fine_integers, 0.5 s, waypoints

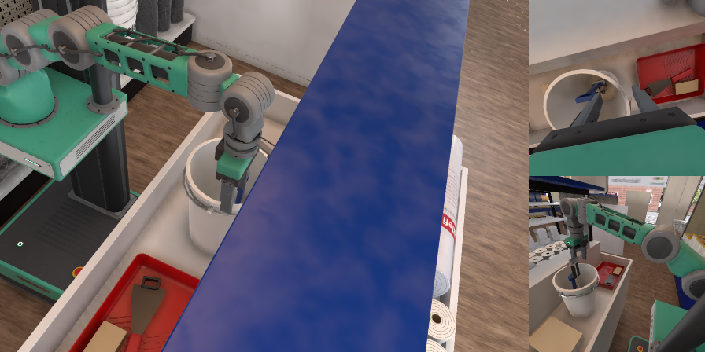R 152 638 293, 1 5 -100, 100 1 1, 65. Camera 688 773 1019, -65 -10 -76, -36 91 19
15189,63818,29272,-21928,-22045,-666,6484

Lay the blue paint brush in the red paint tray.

7904,63638,28027,-22277,-22146,9,6484
